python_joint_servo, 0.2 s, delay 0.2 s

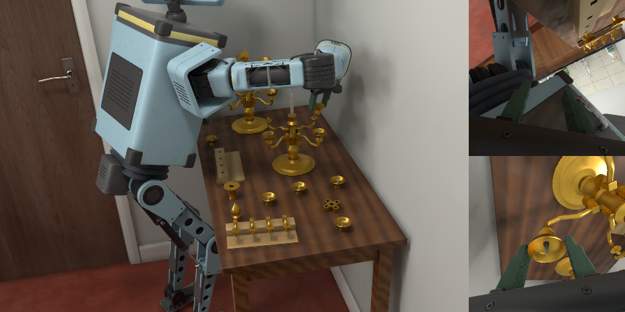R joints 127 55 -113 103 -70 67 -47, 486 -255 201, -5 30 -95, -100 2 6, 49. L joints 5 21 -27 132 81 -96 64, 114 27 107, -56 -76 -33, 49 -62 62, 45. Torso joints 433. Base. Camera -710 -1627 1055, 45 74 -50, 83 -55 -8
right.servo_j([2.218, 0.968, -1.964, 1.801, -1.222, 1.175, -0.829])
right.gripper.move(0.049)
left.servo_j([0.083, 0.359, -0.475, 2.311, 1.408, -1.676, 1.117])
left.gripper.move(0.045)
torso.move(0.433)
base.move(0.000, 0.000, 0.000)

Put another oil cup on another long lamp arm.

right.servo_j([2.200, 0.959, -1.962, 1.819, -1.241, 1.136, -0.804])
right.gripper.move(0.039)
